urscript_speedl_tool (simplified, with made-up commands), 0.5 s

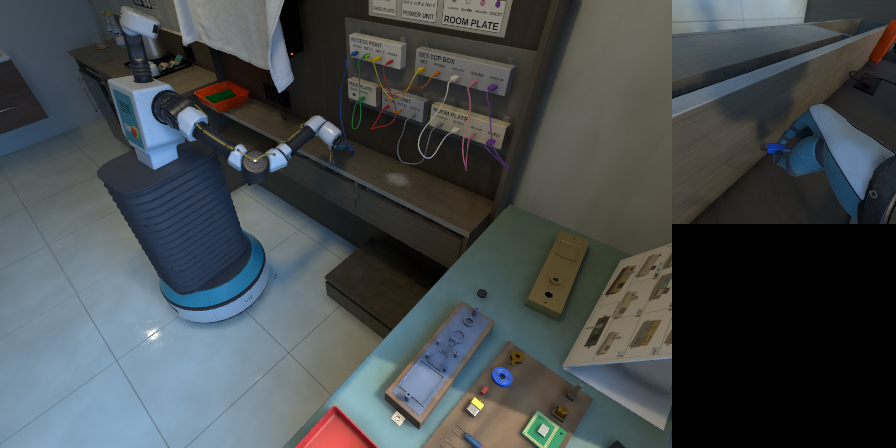R -7 855 1409, 72 49 50, -69 43 58, 0, tips 15 35 124, 16 57 126, 7 44 68, -9 40 60, -21 40 55. Base. Camera 1643, -5 68 73, 100 7 0

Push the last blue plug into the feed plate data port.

speedl(in_tool([-0.012, 0.002, -0.014, 0.00, 0.00, 0.00]), a=5)
rq_move(255)
set_thumb([0.000, 0.000, 0.000])
set_index([0.000, 0.000, 0.000])
set_middle([0.000, 0.000, -0.007])
set_ring([-0.002, 0.002, -0.003])
set_little([-0.001, 0.003, -0.007])
set_base([0.000, 0.000, 0.000])
